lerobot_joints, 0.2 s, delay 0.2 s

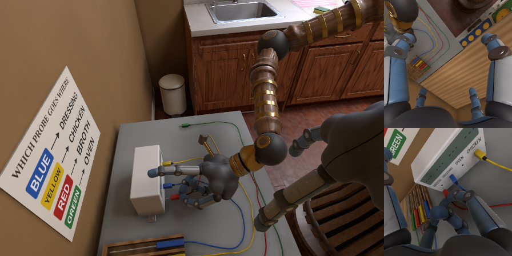R joints 25 67 -100 92 11 -73 -92, 868 -24 912, 81 -6 -59, -58 5 -81, 96, tips 0 -142 158, 10 0 175, 0 -26 114, -9 0 174. L joints 47 97 -79 106 100 -98 60, 659 198 1189, 1 -2 -100, -100 2 -1, 195, tips 0 110 179, 110 0 179, 0 -110 179, -110 0 179. Torso joints 362. Camera 875 302 1505, -10 -70 -70, -98 19 -5
{"right_j1.pos": 25.2, "right_j2.pos": 66.6, "right_j3.pos": -99.8, "right_j4.pos": 92.3, "right_j5.pos": 10.8, "right_j6.pos": -73.4, "right_j7.pos": -91.9, "right_grip.pos": 49, "right_thumb_x.pos": 0.0, "right_thumb_y.pos": -141.6, "right_thumb_z.pos": 158.3, "right_index_x.pos": 10.0, "right_index_y.pos": 0.2, "right_index_z.pos": 175.3, "right_middle_x.pos": 0.0, "right_middle_y.pos": -25.7, "right_middle_z.pos": 113.6, "right_ring_x.pos": -8.8, "right_ring_y.pos": 0.5, "right_ring_z.pos": 174.3, "left_j1.pos": 46.7, "left_j2.pos": 97.2, "left_j3.pos": -78.6, "left_j4.pos": 105.8, "left_j5.pos": 99.7, "left_j6.pos": -97.6, "left_j7.pos": 59.5, "left_grip.pos": 100, "left_thumb_x.pos": 0.0, "left_thumb_y.pos": 109.7, "left_thumb_z.pos": 178.8, "left_index_x.pos": 109.8, "left_index_y.pos": 0.0, "left_index_z.pos": 178.8, "left_middle_x.pos": 0.0, "left_middle_y.pos": -109.8, "left_middle_z.pos": 178.8, "left_ring_x.pos": -109.7, "left_ring_y.pos": 0.0, "left_ring_z.pos": 178.9, "t1.pos": 362.2}

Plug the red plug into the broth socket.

{"right_j1.pos": 24.4, "right_j2.pos": 67.0, "right_j3.pos": -99.1, "right_j4.pos": 89.9, "right_j5.pos": 11.5, "right_j6.pos": -71.7, "right_j7.pos": -92.6, "right_grip.pos": 49, "right_thumb_x.pos": 0.0, "right_thumb_y.pos": -141.7, "right_thumb_z.pos": 158.2, "right_index_x.pos": -4.5, "right_index_y.pos": 0.1, "right_index_z.pos": 165.9, "right_middle_x.pos": 0.0, "right_middle_y.pos": -25.6, "right_middle_z.pos": 113.6, "right_ring_x.pos": 4.6, "right_ring_y.pos": 0.3, "right_ring_z.pos": 165.5, "left_j1.pos": 46.7, "left_j2.pos": 97.2, "left_j3.pos": -78.6, "left_j4.pos": 105.8, "left_j5.pos": 99.7, "left_j6.pos": -97.6, "left_j7.pos": 59.5, "left_grip.pos": 100, "left_thumb_x.pos": 0.0, "left_thumb_y.pos": 109.7, "left_thumb_z.pos": 178.8, "left_index_x.pos": 109.8, "left_index_y.pos": 0.0, "left_index_z.pos": 178.8, "left_middle_x.pos": 0.0, "left_middle_y.pos": -109.8, "left_middle_z.pos": 178.8, "left_ring_x.pos": -109.7, "left_ring_y.pos": 0.0, "left_ring_z.pos": 178.9, "t1.pos": 362.2}
